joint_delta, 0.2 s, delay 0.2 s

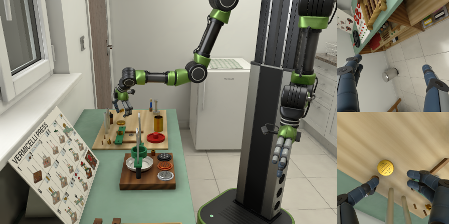R joints 32 13 81 -35 -71 -120, 480 -540 75, 0 -2 -100, -6 100 -2, 56, tips 0 -37 135, 12 36 135, -12 36 136. L joints 20 -10 120 0 -104 0, 473 364 168, 67 24 -70, -66 -24 -71, 126, tips 0 75 145, 12 -74 147, -12 -74 147. Torso joints 728. Base. Camera 1292 731 683, -62 -69 -37, -74 67 1

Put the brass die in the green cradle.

R525522410483566530499t500500500i500500500m500500499 Lm500499500 B500500500
